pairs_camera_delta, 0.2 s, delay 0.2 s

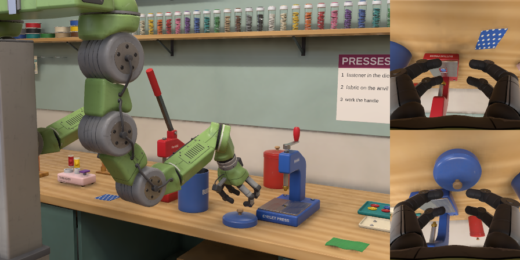R 149 222 1538, 33 80 50, -76 -9 64, 37, tips 18 -27 130, 18 27 131, -18 27 130, -18 -27 130. L -241 143 1735, 26 82 51, -84 -8 54, 46, tips 18 31 131, 18 -31 130, -18 -31 130, -18 31 130. Camera 511, 0 -99 -14

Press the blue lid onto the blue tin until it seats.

R: position x=-5 y=+2 z=+0 rotation rx=-0.2 ry=-0.5 rz=+0.3 grip=+1 thumb thumb_x=+0 thumb_y=-1 thumb_z=+1 index index_x=+0 index_y=+0 index_z=+0 middle middle_x=+0 middle_y=+0 middle_z=+0 ring ring_x=+0 ring_y=+0 ring_z=+0 | L: position x=+1 y=+0 z=+0 grip=+1 thumb thumb_x=+0 thumb_y=+0 thumb_z=+0 index index_x=+0 index_y=+0 index_z=+0 middle middle_x=+0 middle_y=+0 middle_z=+0 ring ring_x=+0 ring_y=+0 ring_z=+0
